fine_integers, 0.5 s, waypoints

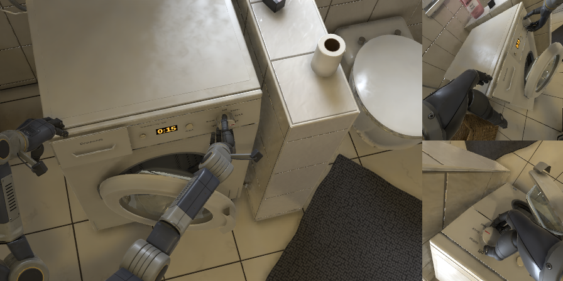R 811 -180 778, 84 51 -16, -2 -26 -96, 43, tips 15 18 124, 21 77 125, 4 75 125, -12 70 122, -28 73 109. L 456 142 906, 0 0 -100, -100 0 0, 96, tips 15 12 123, 21 -106 124, 4 -106 125, -13 -107 122, -28 -104 102. Camera 143 -458 2242, 37 18 -91, 51 -86 4
81120,-18006,77757,-16720,7175,-9006,4256,1468,1836,12414,2090,7655,12534,354,7529,12473,-1223,7022,12165,-2786,7256,10930,45611,14179,90572,-22218,22209,38,9600,1504,1200,12308,2110,-10567,12423,401,-10621,12530,-1255,-10690,12154,-2815,-10437,10222

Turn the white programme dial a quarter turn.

81015,-18217,77689,-16725,7147,-9050,4833,1466,1486,12446,2108,7992,12567,331,7861,12532,-1223,7422,12165,-2786,7656,10930,45648,14151,90555,-22218,22210,27,9600,1504,1199,12308,2110,-10567,12423,401,-10621,12530,-1255,-10690,12154,-2815,-10437,10222
